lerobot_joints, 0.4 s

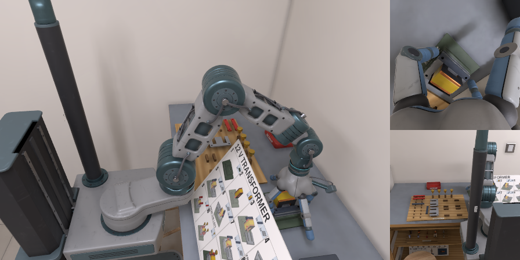R joints -11 18 18 112 6 48 167, 584 -38 62, 2 -7 -100, -100 -4 -2, 101, tips 0 -60 158, 123 0 139, 0 60 157, -123 0 139. Torso joints 578. Base. Camera 186 -508 764, 13 79 -60, 99 -15 2
{"j1.pos": -10.9, "j2.pos": 18.0, "j3.pos": 17.9, "j4.pos": 111.8, "j5.pos": 5.8, "j6.pos": 48.3, "j7.pos": 166.5, "grip.pos": 63, "thumb_x.pos": 0.0, "thumb_y.pos": -59.6, "thumb_z.pos": 157.6, "index_x.pos": 123.2, "index_y.pos": 0.0, "index_z.pos": 138.9, "middle_x.pos": 0.0, "middle_y.pos": 60.2, "middle_z.pos": 157.2, "ring_x.pos": -123.2, "ring_y.pos": 0.0, "ring_z.pos": 138.9, "t1.pos": 577.5, "forward.pos": 0.0, "left.pos": 0.0, "turn_left.pos": 0.0}

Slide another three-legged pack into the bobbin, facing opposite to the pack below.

{"j1.pos": -11.0, "j2.pos": 15.2, "j3.pos": 9.7, "j4.pos": 111.1, "j5.pos": 6.7, "j6.pos": 57.5, "j7.pos": 159.2, "grip.pos": 63, "thumb_x.pos": 0.0, "thumb_y.pos": -59.3, "thumb_z.pos": 157.6, "index_x.pos": 123.5, "index_y.pos": 0.0, "index_z.pos": 138.6, "middle_x.pos": 0.0, "middle_y.pos": 61.0, "middle_z.pos": 157.3, "ring_x.pos": -123.4, "ring_y.pos": 0.0, "ring_z.pos": 138.6, "t1.pos": 577.5, "forward.pos": 0.1, "left.pos": 0.0, "turn_left.pos": 0.0}
